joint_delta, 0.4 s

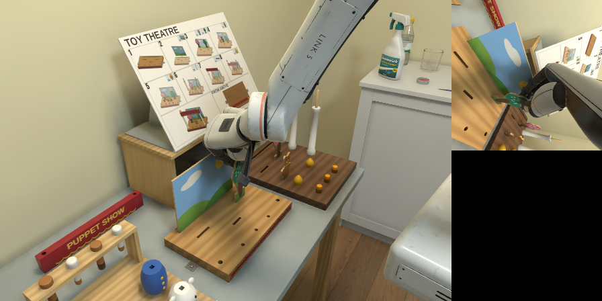R joints -25 26 127 84 -46 -70, 607 77 134, 19 -58 -79, 97 24 5, 0, tips 21 55 176, 34 76 178, 8 76 178, -14 61 79, -31 60 72. Torso joints 576. Base. Camera 73 630 610, 62 -60 -50, -70 -71 -2

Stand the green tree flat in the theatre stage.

R504503520437482567501t502517494i497490496m500492496r500500500l501500500
